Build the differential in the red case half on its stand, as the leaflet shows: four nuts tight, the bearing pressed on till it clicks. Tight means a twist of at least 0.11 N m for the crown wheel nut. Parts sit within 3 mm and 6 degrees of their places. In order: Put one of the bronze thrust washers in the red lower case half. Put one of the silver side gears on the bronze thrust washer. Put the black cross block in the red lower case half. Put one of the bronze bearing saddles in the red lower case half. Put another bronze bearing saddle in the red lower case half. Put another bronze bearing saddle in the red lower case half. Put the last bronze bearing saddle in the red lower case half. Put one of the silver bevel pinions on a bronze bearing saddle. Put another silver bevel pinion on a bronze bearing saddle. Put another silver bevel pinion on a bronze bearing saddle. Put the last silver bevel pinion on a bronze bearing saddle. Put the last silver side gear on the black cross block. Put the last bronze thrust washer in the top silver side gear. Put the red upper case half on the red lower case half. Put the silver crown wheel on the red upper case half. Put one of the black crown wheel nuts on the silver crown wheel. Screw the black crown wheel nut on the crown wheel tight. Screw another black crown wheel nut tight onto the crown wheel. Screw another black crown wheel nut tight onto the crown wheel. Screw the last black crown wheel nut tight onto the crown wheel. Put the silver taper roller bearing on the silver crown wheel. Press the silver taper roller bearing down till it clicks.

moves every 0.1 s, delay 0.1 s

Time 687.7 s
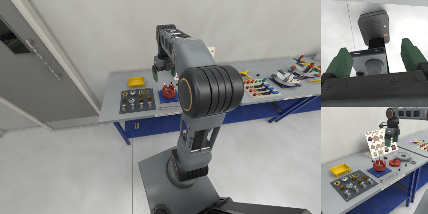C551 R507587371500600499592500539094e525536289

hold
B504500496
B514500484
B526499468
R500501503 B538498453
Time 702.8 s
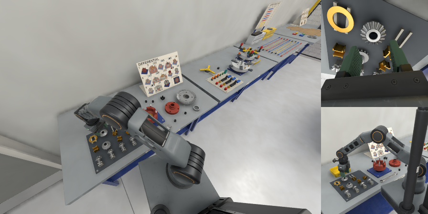C551 R405660329500600500542500591056e470567299

R499501500500499500500
R500500500
hold
R499501501500500500508
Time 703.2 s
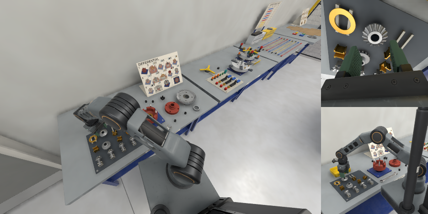C551 R404661329500600500541500591056e470568299

R497503503
R497508503500501500500
R498515502
R499520502
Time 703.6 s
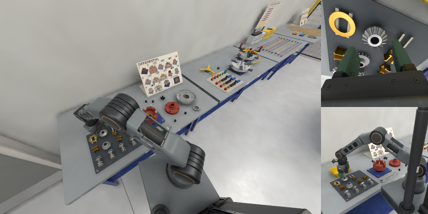C551 R403662330500600500542500591064e469569300

R500521501
R500517500
R500510500
R500504500
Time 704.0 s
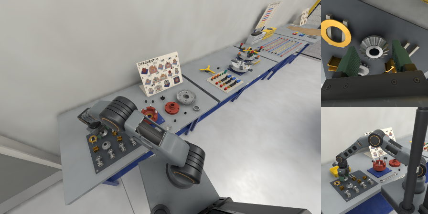C551 R403671331500600500542500591064e466574301

R501501500
hold
R500500500
hold
R500500500500500500460
R500500500500500500460
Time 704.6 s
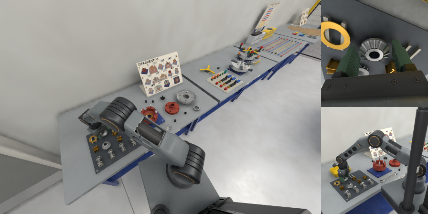C551 R403672330500600500542500591064e466575301

R500500500500500500460
hold
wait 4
R500499500500500500460
R500499500500500500490
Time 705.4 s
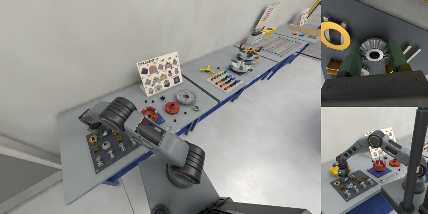C551 R403672330500600500542500591054e466575301

R500498500500500500490
R500496500500500500490
R500489500
R501479500
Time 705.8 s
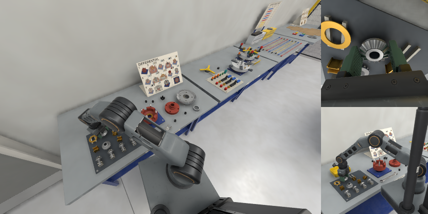C551 R403671330500600500542500591053e466574301

R505468502
R511459505500502500500
R522455509500505500500
R535456513500507500500
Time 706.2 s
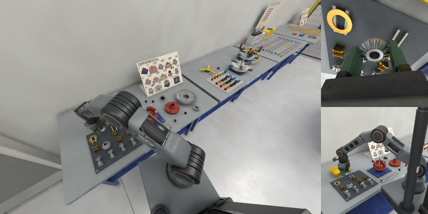C551 R405659331500600500543500590053e471567300

R545461517500509500500
R551470519500510499500
R554480521500510499500
R554490521500510499500
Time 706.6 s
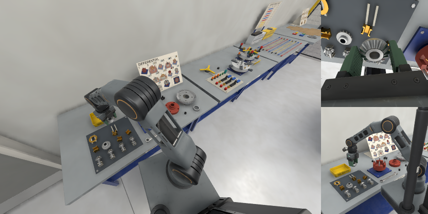C551 R426641339500600500556500583053e486552299

R554497521499511500500
R555500521499511500500
R555500521500511499500
R555500521500511499500
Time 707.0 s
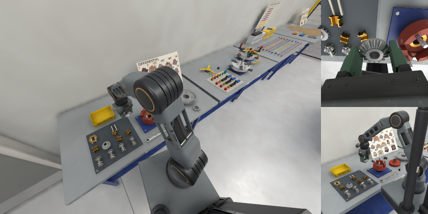C551 R450639349499600499569501572053e500545299

R554500521500510499500
R552501520500510499500
R545506517500509499500
R534514513500507499500
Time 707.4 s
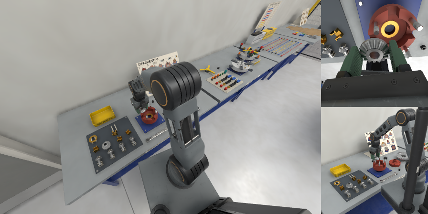C551 R471640356500600499578501562053e510542299

R521522509500504499500
R509525505
R503521501
R501513500
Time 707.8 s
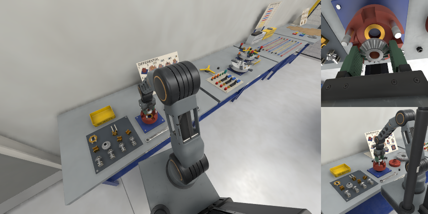C551 R481649360501600499582500557053e511543304

R500506500
R500502500
hold
hold
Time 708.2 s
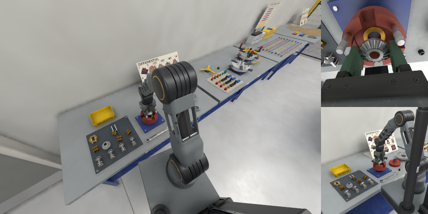C551 R481652360501600499582500557053e510545307

R500500500
R500502499
R500507499
R500512500
R500514500
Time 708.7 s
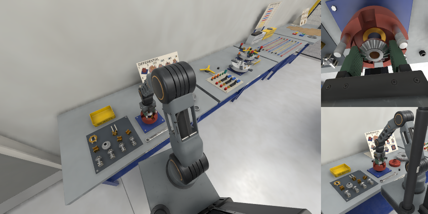C551 R481655360501600499582500557053e509545307

R500513500
R500508500
R500504500
hold
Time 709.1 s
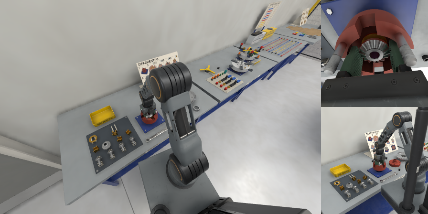C551 R481660360501600499582500557053e508547310

hold
hold
R500500500501500500510
R500500500501500500503
R500498500
